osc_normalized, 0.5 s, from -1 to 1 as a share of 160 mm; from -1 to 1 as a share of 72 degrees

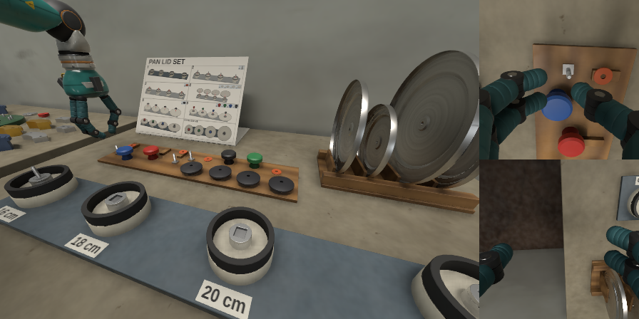R 308 -422 339, 0 1 -100, -1 100 1, 80, tips 0 -49 145, 12 48 147, -12 48 147. L 506 517 77, -1 -1 -100, 100 0 -1, 20, tips 0 19 145, 12 -18 146, -12 -18 147. Base. Head 18 29. Camera 194 28 234, 83 27 -48, 31 -95 0

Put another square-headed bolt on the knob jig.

[0.000, 0.000, 0.000, 0.000, 0.000, 0.000, -0.27, 0.000, 0.000, 0.000, 0.000, 0.000, 0.000, 0.000, 0.000, 0.000, 0.081, 0.015, -0.054, 0.007, -0.008, 0.004, 0.69, 0.000, 0.000, 0.000, 0.000, 0.000, 0.000, 0.000, 0.000, 0.000, 0.000, 0.000, 0.000, 0.000, 0.000]
